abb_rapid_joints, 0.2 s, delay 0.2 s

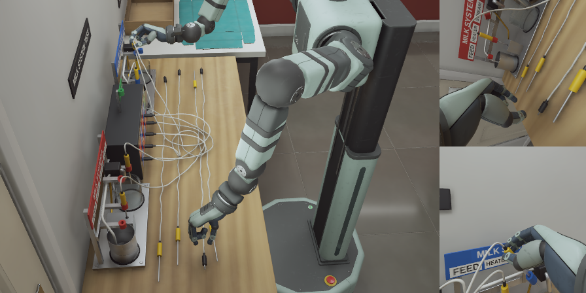R joints 96 48 23 92 -59 40 -30, 628 -298 223, 77 52 -37, 64 -63 43, 5, tips 12 31 103, 21 48 105, 5 49 105, -8 34 52. L joints 123 41 -14 116 -7 40 -55, 425 433 84, 1 33 -94, -100 1 -1, 12, tips 13 -22 104, 12 -57 105, 5 -36 62, -8 -34 55. Torso joints 834. Base. Camera 437 1112 1039, -6 -73 -68, -100 7 1
T_ROB_R: MoveAbsJ [95.6,48.2,22.6,91.7,-58.8,40.0,-30.2], vmax, fine, tool0;
T_ROB_R: g_MoveTo 4.8;
T_ROB_R: Set_thumb [12.1,31.0,103.5];
T_ROB_R: Set_index [20.5,47.8,104.8];
T_ROB_R: Set_middle [5.2,49.2,105.1];
T_ROB_R: Set_ring [-8.0,33.6,51.9];
T_ROB_L: MoveAbsJ [123.5,41.0,-13.5,115.7,-7.4,39.8,-55.3], vmax, fine, tool0;
T_ROB_L: g_MoveTo 11.5;
T_ROB_L: Set_thumb [12.6,-22.3,104.4];
T_ROB_L: Set_index [12.3,-56.6,105.2];
T_ROB_L: Set_middle [5.5,-36.2,62.3];
T_ROB_L: Set_ring [-8.2,-34.0,55.3];
Set_torso [833.7];
Set_base [0.0,0.0,0.0];

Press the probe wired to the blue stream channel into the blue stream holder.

T_ROB_R: MoveAbsJ [94.6,48.2,22.5,90.4,-59.1,39.4,-29.4], vmax, fine, tool0;
T_ROB_R: g_MoveTo 0.0;
T_ROB_R: Set_thumb [19.1,69.0,77.5];
T_ROB_R: Set_index [15.5,25.8,92.8];
T_ROB_R: Set_middle [3.4,28.1,92.5];
T_ROB_R: Set_ring [-8.0,33.6,48.7];
T_ROB_L: MoveAbsJ [123.5,40.9,-13.4,115.8,-7.2,39.8,-55.1], vmax, fine, tool0;
T_ROB_L: g_MoveTo 11.2;
T_ROB_L: Set_thumb [12.4,-22.1,104.5];
T_ROB_L: Set_index [12.3,-56.3,105.2];
T_ROB_L: Set_middle [5.4,-36.3,62.5];
T_ROB_L: Set_ring [-8.2,-34.0,55.4];
